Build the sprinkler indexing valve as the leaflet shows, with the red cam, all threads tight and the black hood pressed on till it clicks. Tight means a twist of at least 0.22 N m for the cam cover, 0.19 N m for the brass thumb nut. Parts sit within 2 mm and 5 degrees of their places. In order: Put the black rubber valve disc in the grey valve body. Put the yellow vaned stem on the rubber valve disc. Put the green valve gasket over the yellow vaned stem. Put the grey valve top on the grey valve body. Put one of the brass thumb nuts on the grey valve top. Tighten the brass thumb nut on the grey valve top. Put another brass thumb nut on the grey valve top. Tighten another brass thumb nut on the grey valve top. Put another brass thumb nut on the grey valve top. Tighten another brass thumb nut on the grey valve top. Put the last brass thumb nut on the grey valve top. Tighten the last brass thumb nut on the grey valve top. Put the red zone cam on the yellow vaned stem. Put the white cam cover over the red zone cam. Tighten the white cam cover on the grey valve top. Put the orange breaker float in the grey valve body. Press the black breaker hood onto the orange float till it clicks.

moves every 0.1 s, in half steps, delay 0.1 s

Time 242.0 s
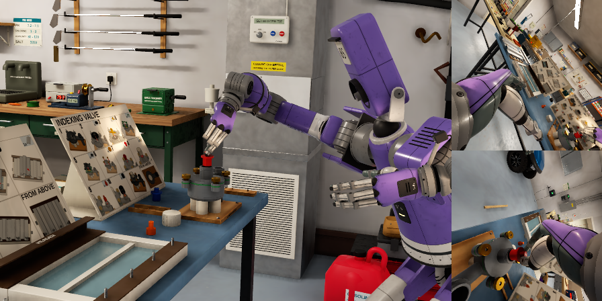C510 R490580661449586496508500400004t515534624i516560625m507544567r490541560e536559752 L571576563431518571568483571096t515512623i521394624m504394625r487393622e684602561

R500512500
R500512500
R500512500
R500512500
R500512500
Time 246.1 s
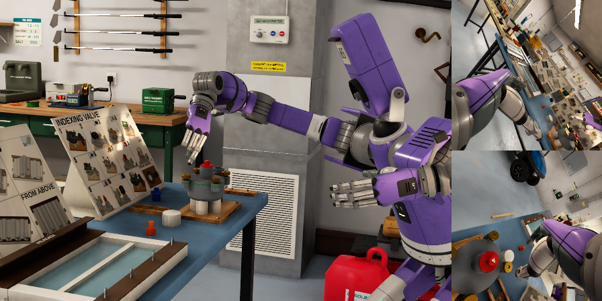C510 R477584646468595497515501401041t515508625i515585626m506543574r490540566e526558732 L571576563431518571568483571096t515512623i521394624m504394625r487393622e684602561

R451574449504492474500
R463586464504492474500
R478590482504494476500
R489582493505494481500
R496570499504494482500
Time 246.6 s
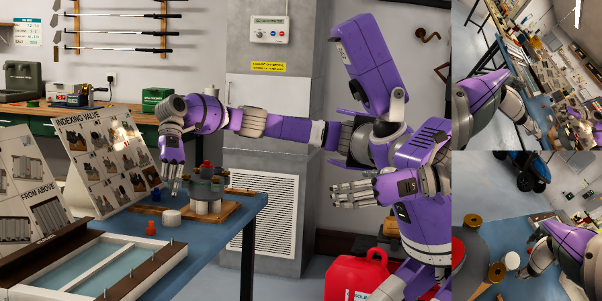C510 R468604636492600499522501403041t515508625i515585626m506543574r490540566e520566706 L571576563431518571568483571096t515512623i521394624m504394625r487393622e684602561

R498552500503496486500
R498528501
hold
hold
R500500500
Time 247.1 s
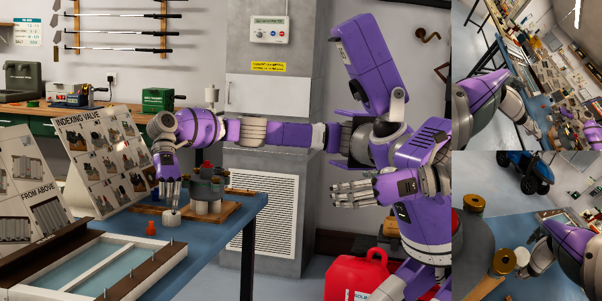C510 R468613636500600501525501403041t515508625i515585626m506543574r490540566e520571697 L571576563431518571568483571096t515512623i521394624m504394625r487393622e684602561

R500502500
R499514498
R499528496498500500500
R499530496
R500522500
R500512500
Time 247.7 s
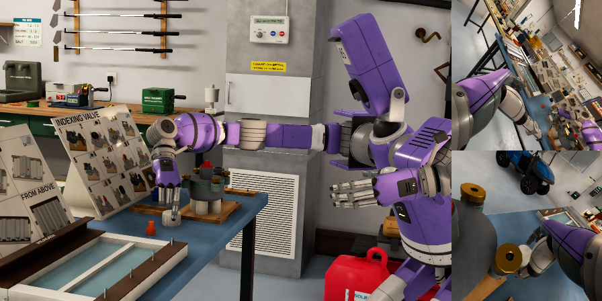C510 R468618635500600500525500403041t515508625i515585626m506543574r490540566e520574697 L571576563431518571568483571096t515512623i521394624m504394625r487393622e684602561

R500506500
hold
hold
Rt500502500i500498500
Rt500507500i500492500
Rt500511500i500489500
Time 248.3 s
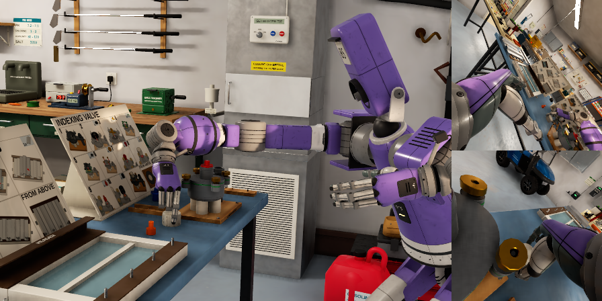C510 R468619635500600500525500403041t515508625i515585626m506543574r490540566e519575698 L571576563431518571568483571096t515512623i521394624m504394625r487393622e684602561

Rt500510500i500490500
Rt500508500
Rt500501499i500496499
Rt501508499i501489498m500500497r500500498
Rt502514497i502483496r500500497
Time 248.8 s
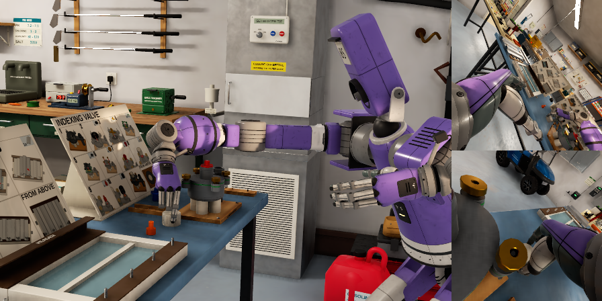C510 R468619635500600500525500403028t515517625i515576626m506543574r490540566e520575698 L571576563431518571568483571096t515512623i521394624m504394625r487393622e684602561

Rt502516497m500500497
Rt501519496i502483496m500500497r500500497
Rm500500497r500500497
Rm500500497
Rt501518497i502482496m500500497r500501497
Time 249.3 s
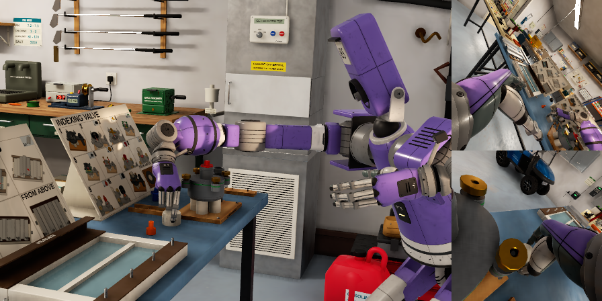C510 R468619635500600500525500403027t515517624i515573625m506544569r490540561e520575698 L571576563431518571568483571096t515512623i521394624m504394625r487393622e684602561

R500494500
R500470500t501517497m500500497r500501497e502478499
R500442500e502462492
R502414500
R502398500t501518497m500501498r500501499
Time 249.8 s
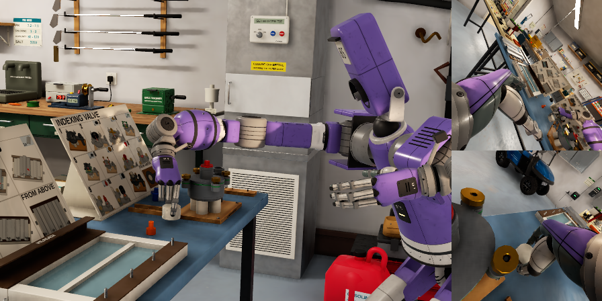C510 R468613635500600500525500403027t515517624i515573625m506544565r490541557e520571697 L571576563431518571568483571096t515512623i521394624m504394625r487393622e684602561

R503386503
R510392511
R521406524
R534422539
R546442558e500476613
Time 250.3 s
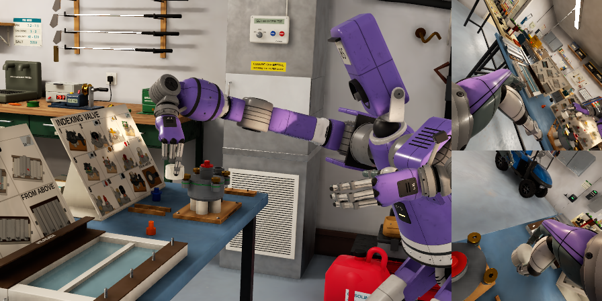C510 R470586638500600500525500403027t515517624i515573625m506545563r490542556e522558694 L571576562431518571568483571096t515512623i521394624m504394625r487393622e684602561

R561456572e509484636
R568476576
R565486573
R549502555
R529518534
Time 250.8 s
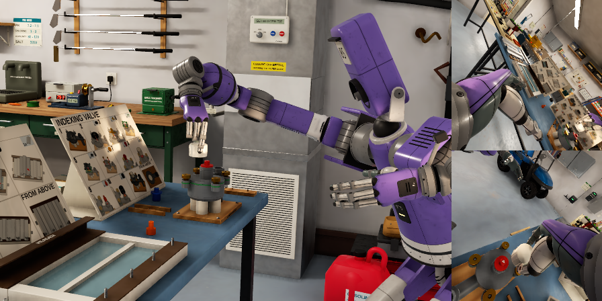C510 R485576655499600500525500403027t515517624i515573625m506545563r490542556e524555725 L571576563431518571569483571096t515512623i521394624m504394625r487393622e684602561

R513522515
R505514505
hold
hold
hold
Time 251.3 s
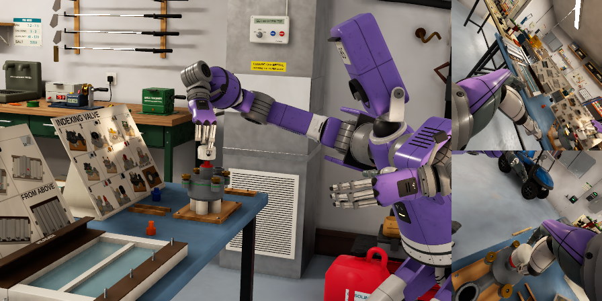C510 R489579660500600500525500403027t515517624i515573625m506545563r490542556e526558732 L571576563431518571568483571096t515512623i521394624m504394625r487393622e684602561

hold
R501502502
R501506502
R500510502
R500512500
R500512500
R500512500
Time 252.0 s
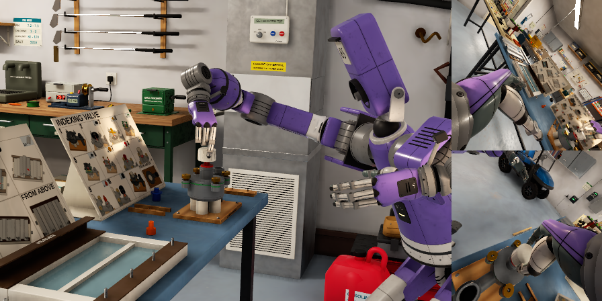C510 R489581660500600500525500403027t515517624i515573625m506545563r490542556e526559733 L571576563431518571568483571096t515512623i521394624m504394625r487393622e684602561

R500512500
R500512500
R500510500
R500510500
R500512500
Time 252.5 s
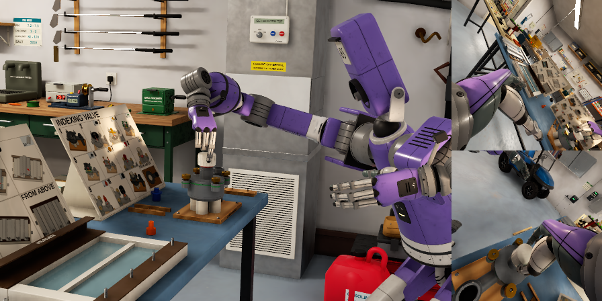C510 R489584660500600500525500403027t515517624i515573625m506545563r490542556e526560734 L571576563431518571568483571096t515512623i521394624m504394625r487393622e684602561

R500512500
hold
hold
R500502500500534500500e514490528
R500502500500570500500
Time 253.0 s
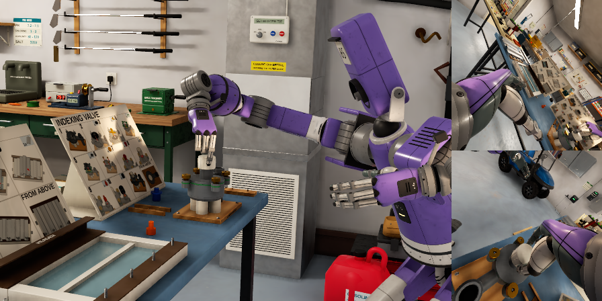C510 R489586660500600500525500403027t515517624i515573625m506545563r490542556e526561734 L571576563431518571568483571096t515512623i521394624m504394625r487393622e684602561

R502502500500588500500
R500502500500588500500
R500502500498588500500e522484530
R500502500498586500500
R502502500500590500500
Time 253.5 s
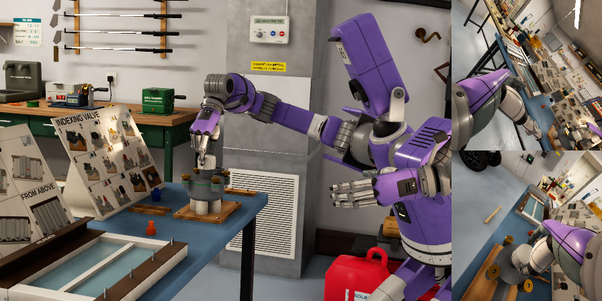C510 R489586660500600500455500411027t513516624i515573625m506545563r490542556e532558745 L571576563431518571568483571096t515512623i521394624m504394625r487393622e684602561

R502502499502590500500
R502502499500588500500
R502502499500588500500t506518497i502483496r500501499
R502502499502590500500
R503500497502584500500
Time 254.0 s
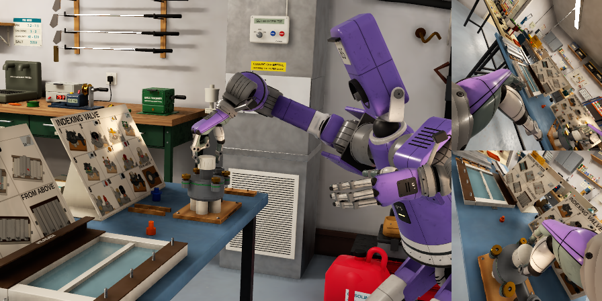C510 R489586660500600499405500469027t512517624i515573625m506545563r490543556e532552741 L571576563431518571568483571096t515512623i521394624m504394625r487393622e684602561

R503500497502554500500
hold
hold
R501500496500500500500
hold
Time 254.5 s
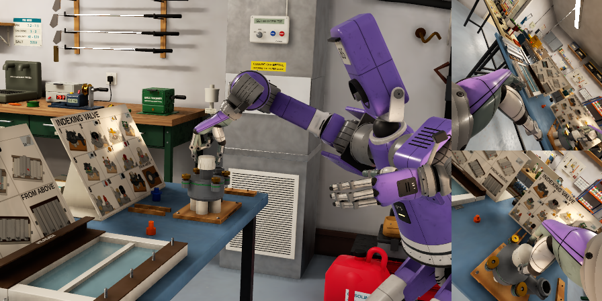C510 R489586661500600500400500509027t514517624i515574625m506545563r490543555e529548732 L571576563431518571568483571096t515512623i521394624m504394625r487393622e684602561

R500500498
hold
R500500498
hold
Rt504515498i501484497
Rt502506499i501493499
Rt500499500i500501500
hold
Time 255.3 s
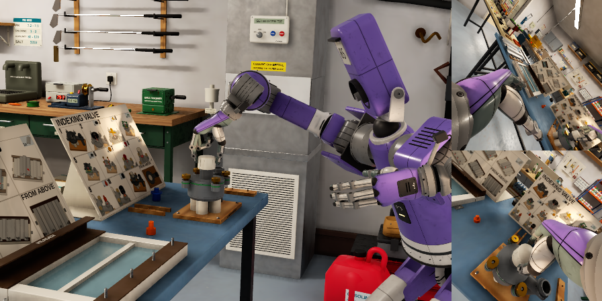C510 R489586661500600499400500509028t514516624i515575625m506545563r490543555e529548732 L571576563431518571568483571096t515512623i521394624m504394625r487393622e684602561

Rt500498500i500502500
Rt500498500i500502500
Rt500496500i500504500m500500501r500500501
Rt501496500i501505500m500499505r500498505
Ri500504500m500498507r500499505
Rt501499500m500499507r500499505
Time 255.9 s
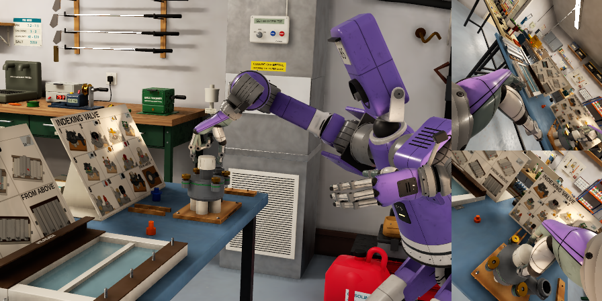C510 R489586660500600500400500509035t514512624i515580625m506544565r490543557e529548732 L571576563431518571568483571096t515512623i521394624m504394625r487393622e684602561

Ri500501500m500500506r500499505
Rr500499505
Rr500499504
hold
Rm500500501
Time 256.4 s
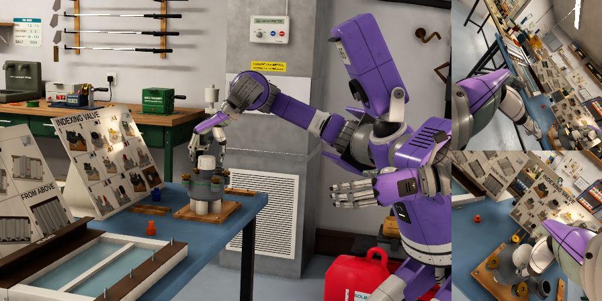C510 R489586660500600500400500509036t515511624i515582625m506543573r490541565e529548732 L571576563431518571568483571096t515512623i521394624m504394625r487393622e684602561

hold
R499498485
R501496471
R517496471
R539500485
R541500510500500500500
